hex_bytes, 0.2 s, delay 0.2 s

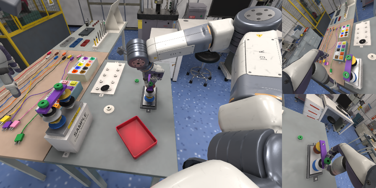R 44 399 480, 0 100 -1, 65 1 76, 18, tips 15 31 124, 24 64 125, 6 63 125, -10 43 56, -22 42 51. L -327 210 267, 0 100 0, 58 0 -81, 96, tips 15 12 123, 21 -106 124, 4 -106 125, -13 -107 122, -28 -104 102. Base. Head -36 45. Camera 538, 0 70 71, 100 0 0

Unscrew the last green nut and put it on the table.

7FB7F88007F880F2E2F78800800800800800800800800800800800800800800800800800800800800800000800800800800800800800800800800800800800800800800800800800800
